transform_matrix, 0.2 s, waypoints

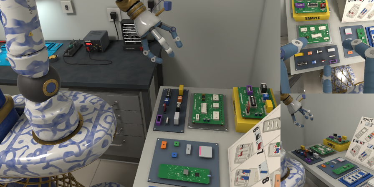R 409 193 250, 58 -26 -77, -60 -77 -19, 74, tips 0 -51 147, 36 21 146, -36 21 146. Base. Camera 446 -527 629, -16 79 -59, 99 12 -11
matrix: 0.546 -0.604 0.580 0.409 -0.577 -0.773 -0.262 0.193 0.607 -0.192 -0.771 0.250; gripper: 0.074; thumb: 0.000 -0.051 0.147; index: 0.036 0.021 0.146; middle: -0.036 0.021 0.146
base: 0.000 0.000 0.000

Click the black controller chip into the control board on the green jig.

matrix: 0.621 -0.531 0.577 0.423 -0.576 -0.808 -0.124 0.208 0.532 -0.255 -0.808 0.253; gripper: 0.092; thumb: 0.000 -0.054 0.146; index: 0.047 0.027 0.146; middle: -0.047 0.027 0.146
